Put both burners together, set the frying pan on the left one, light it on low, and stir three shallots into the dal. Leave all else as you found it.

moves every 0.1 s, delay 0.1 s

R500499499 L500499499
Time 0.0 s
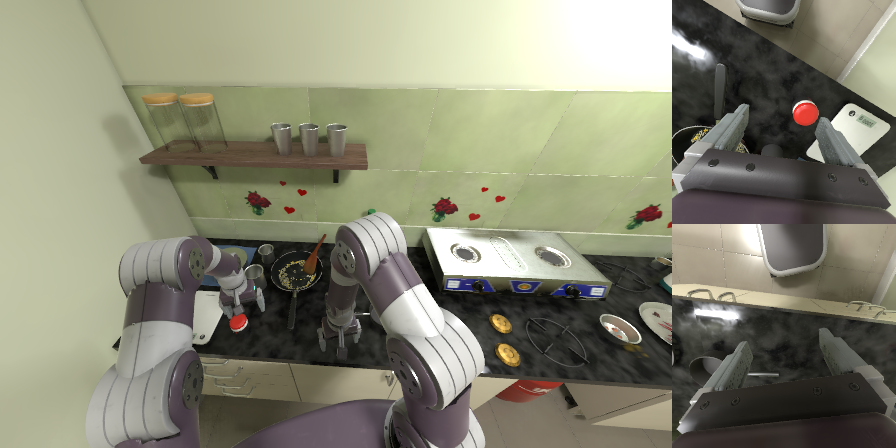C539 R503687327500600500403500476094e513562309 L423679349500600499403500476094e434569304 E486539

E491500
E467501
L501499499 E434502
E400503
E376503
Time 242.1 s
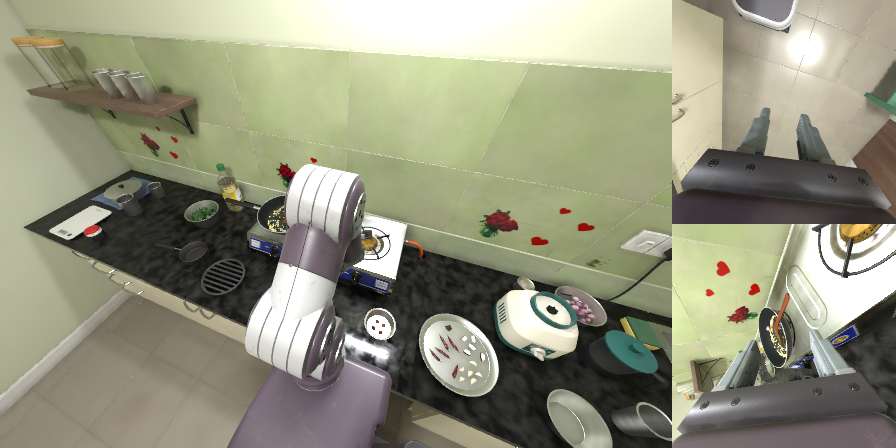C546 R494642377476554581536582455070e496548302 L374669215493600502474500403039e415554205 E431546

hold
hold
hold
hold
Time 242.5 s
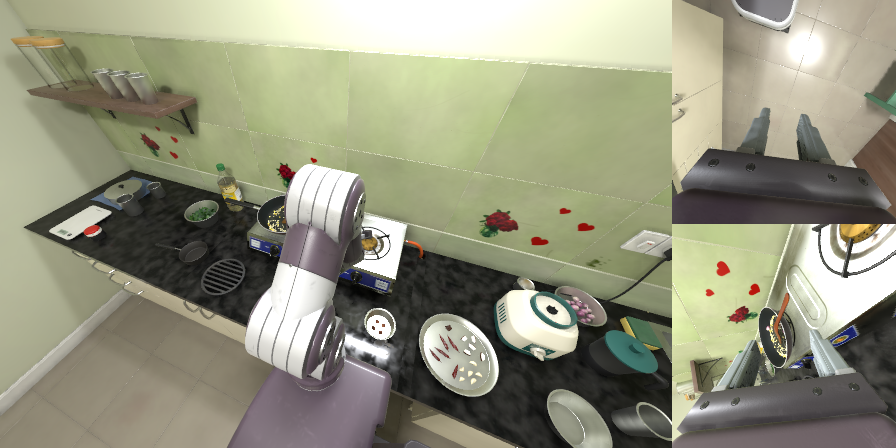C546 R494642377476554581536582455070e496548302 L374669215493600502474500403039e415554205 E431546

hold
hold
hold
hold
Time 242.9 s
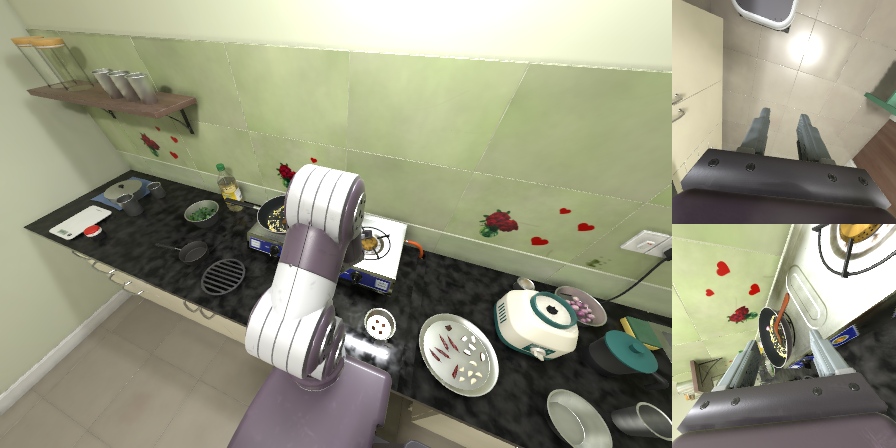C546 R494642377476554581536582455070e496548302 L374669215493600502474500403039e415554205 E431546

done
